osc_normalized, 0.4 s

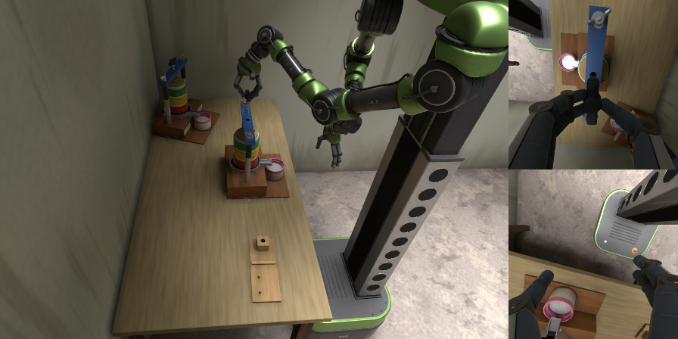R 121 -251 164, 0 0 -100, -38 93 0, 115, tips 0 -67 145, 12 65 147, -12 65 147. L 480 -318 432, -1 0 -100, 100 -1 -1, 15, tips 0 17 145, 12 -16 146, -12 -15 146. Base. Camera 612 874 1135, -11 -73 -68, -99 10 6

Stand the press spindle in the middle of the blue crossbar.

[0.000, 0.000, 0.000, 0.000, 0.000, 0.000, -0.83, 0.000, 0.000, 0.000, 0.000, 0.000, 0.000, 0.000, 0.000, 0.000, -0.005, 0.079, -0.091, -0.008, 0.037, -0.050, 0.99, 0.000, 0.000, 0.000, 0.000, 0.000, 0.000, 0.000, 0.000, 0.000, 0.000, 0.000, 0.000]
